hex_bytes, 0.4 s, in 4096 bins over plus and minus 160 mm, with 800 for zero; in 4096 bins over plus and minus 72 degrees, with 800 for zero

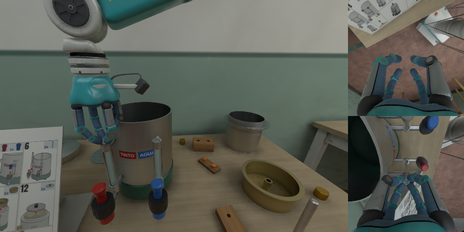R -150 141 248, -2 100 0, -64 -1 -77, 9, tips 0 -11 123, 12 0 124, 0 12 123, -10 0 123. L -445 64 -34, 1 100 0, 91 -1 42, 30, tips 0 22 123, 22 0 123, 0 -22 123, -22 0 123. Base. Camera 396, 0 35 93, 100 0 0

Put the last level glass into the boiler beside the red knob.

7F98017B37FA806800FFF80088379775880076480075876C8A580076D800800800800800800C24800800800800800800800800800800800800800800800
